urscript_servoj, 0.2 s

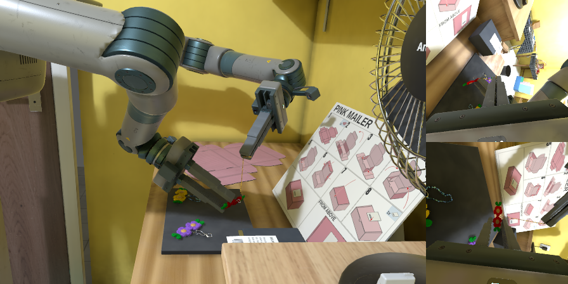R joints 83 -4 -131 108 -156 100 58, 601 32 59, 86 -12 -49, 46 -20 86, 26. L joints 73 30 -79 71 -51 76 7, 641 49 177, -33 -74 -59, -24 -54 81, 2. Torso joints 749. Base. Camera 677 -667 416, -15 94 -30, 98 17 5
servoj([1.4472, -0.0744, -2.2830, 1.8799, -2.7195, 1.7476, 1.0118]) # right
rq_move(203) # right
servoj([1.2681, 0.5275, -1.3713, 1.2344, -0.8987, 1.3221, 0.1209]) # left
rq_move(251) # left
set_torso([0.749])
set_base([0.000, 0.000, 0.0000])

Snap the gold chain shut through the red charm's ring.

servoj([1.4492, -0.0707, -2.2837, 1.8769, -2.7211, 1.7412, 1.0094]) # right
rq_move(204) # right
servoj([1.2545, 0.5231, -1.3732, 1.2247, -0.9038, 1.3174, 0.1071]) # left
rq_move(255) # left
set_base([0.000, 0.000, 0.0001])
